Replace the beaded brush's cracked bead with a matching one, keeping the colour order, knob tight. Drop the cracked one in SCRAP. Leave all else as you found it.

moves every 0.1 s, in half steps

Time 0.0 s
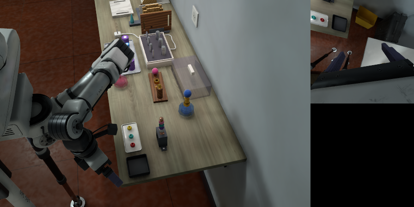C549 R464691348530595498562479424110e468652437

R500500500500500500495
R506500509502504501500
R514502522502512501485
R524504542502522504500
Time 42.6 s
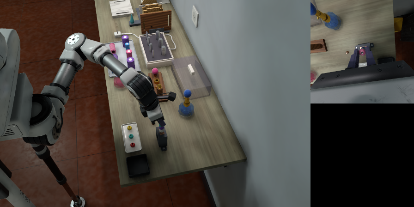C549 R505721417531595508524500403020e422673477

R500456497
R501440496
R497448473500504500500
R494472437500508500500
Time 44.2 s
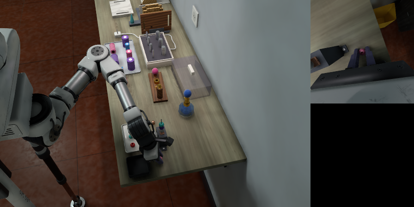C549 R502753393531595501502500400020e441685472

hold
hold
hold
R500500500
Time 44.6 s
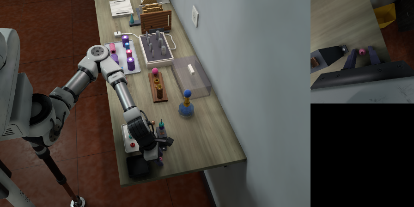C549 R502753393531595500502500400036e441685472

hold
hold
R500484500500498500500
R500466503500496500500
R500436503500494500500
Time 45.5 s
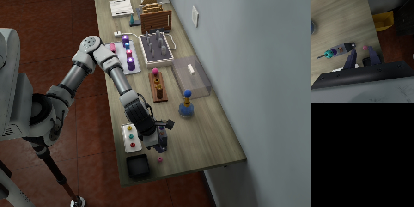C549 R502728395532595503511500401036e438673471

R502394531502488501500
R506408553502486501500
R508426575500486500500
R509462590500486500500
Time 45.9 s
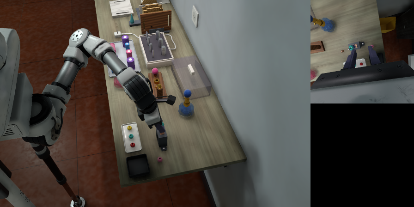C549 R504711405531595506519500402036e430665472

R509496587500490500500
R505528558500494500500
R503548524
R501558506
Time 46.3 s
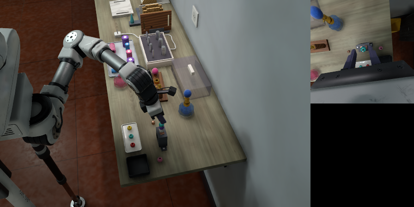C549 R505716417531595507524500403036e422670476

R502556501
R500546500
R500534497
R500520500
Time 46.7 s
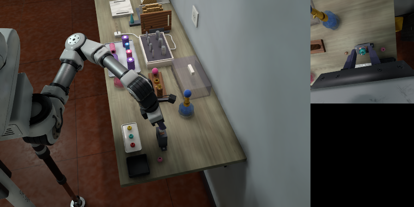C549 R505725417531595507524500403036e422674477

R500512500
hold
R500502500
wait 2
R500500500500500500479
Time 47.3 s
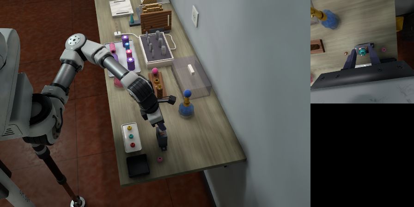C549 R505726417531595507524500403036e422674477

hold
hold
hold
hold
hold
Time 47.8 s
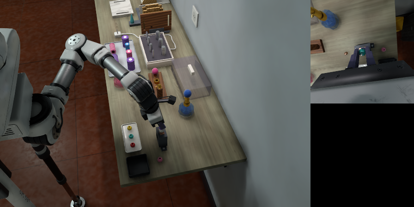C549 R505726417531595507524500403020e422674477

R500492500500500500493
R500478500e501496498
R500462500e501486496
R500448500e499478494
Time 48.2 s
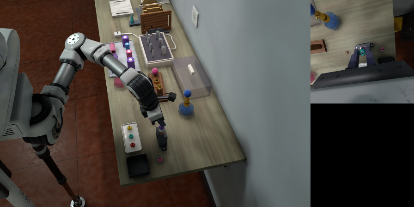C549 R505721417531595507524500403020e422673477

R498438496e500474493
R493434490500504500500
R481448474502514501500
R468472455502526501500
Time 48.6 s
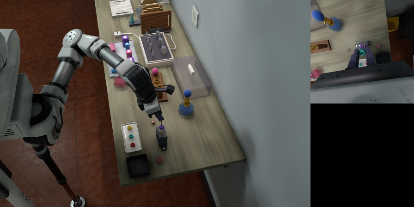C549 R503710415531595506520500402020e422668475

R457494440502536501500
R456504437500538503500
R457510440500538503500
R462516443499538502500
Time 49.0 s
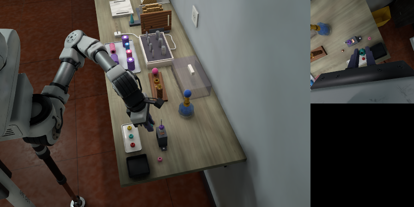C549 R493710401531595499491501400020e424669475

R463524449499538502500
R466528454500538503500
R469534458500538503500
R473540461500538503500
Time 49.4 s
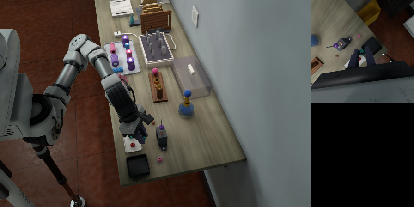C549 R487716392528596491465501406020e427674476

R476548468500536503500
R480554473500536503500
R483560478500538503500
R487564484500538503500
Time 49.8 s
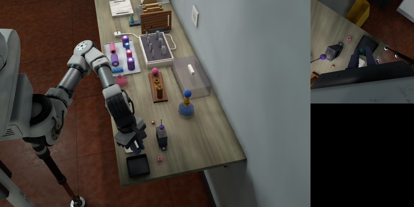C549 R483727386523596484441501419020e429682476

R490570486499538502500
R493574490499536502500
R495566494500530500500e498550503
R495552497502518501500
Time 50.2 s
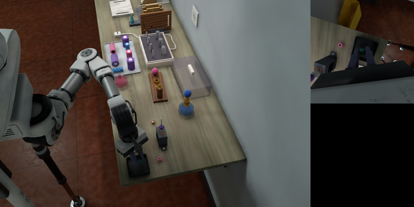C549 R481741384518596479424500435020e429693477

R498532499502508501500
R500514500
hold
hold
R500514500
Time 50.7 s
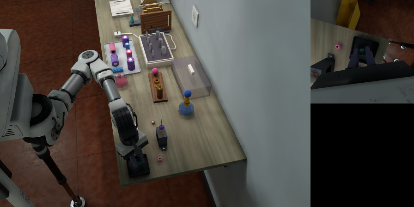C549 R481744384517596479423500436020e429695477

R497530500
R497538500
R497534500498500499510
R497522500498500499509
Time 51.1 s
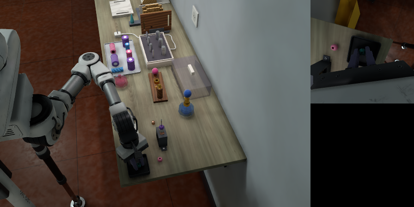C549 R481751384517596479423500436020e428698477

R498508499500500500500
R500500500
hold
hold
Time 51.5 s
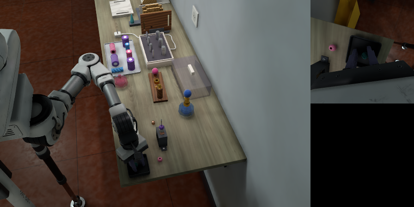C549 R480752384517596479423500436029e428699477

hold
hold
hold
R500486500
R499466502
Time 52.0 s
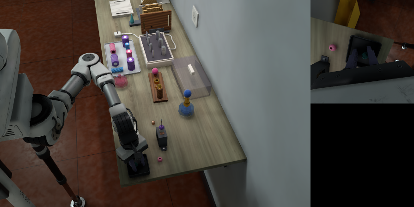C549 R480751384517596479423500436029e428698477

R496442512500498500500
R494430530500494500503
R488446562500488500500e424486520
R483474593502484501500e391504523
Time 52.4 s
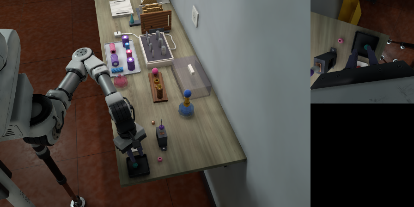C549 R479739390518596480426500433029e421693479

R476494610502482501500e367516518
R471502610502480501500
R470512601502480501500
R475524587502484501500
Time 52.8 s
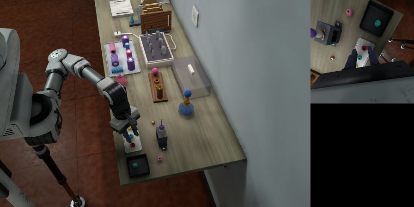C549 R474739412520596483435500424032e394697481

R485532558500490500500
R494532530500494500500
R499522509
hold
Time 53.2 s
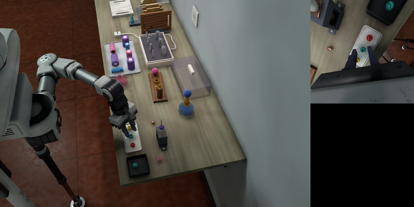C549 R472745420521596484439500420032e384701479

R500502500
hold
R500502500
R500514500
R497528500
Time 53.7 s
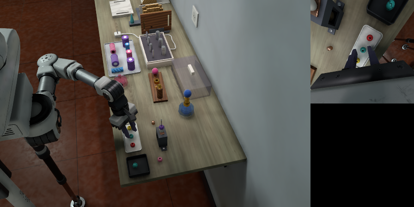C549 R472746420521596484439500420032e384701479

R497536500
R500534500
R500522500
R500508500
